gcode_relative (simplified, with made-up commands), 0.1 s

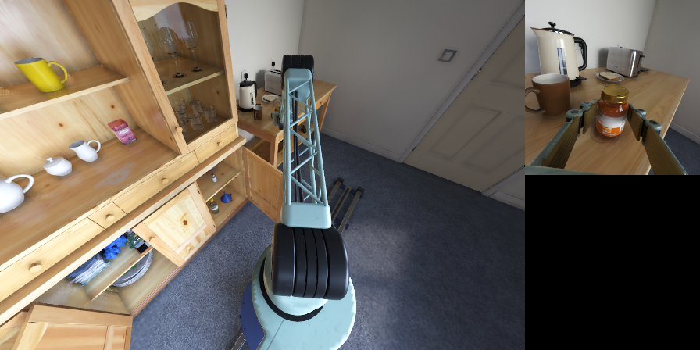R 749 -990 841, 62 -71 -34, -75 -66 0, 70. Camera 28 148 1584, 41 -53 -74, -79 -61 0

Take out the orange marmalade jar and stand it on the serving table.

G91 G1 X0.0 Y0.0 Z0.0 A0.0 B0.0 C0.0 S105.7
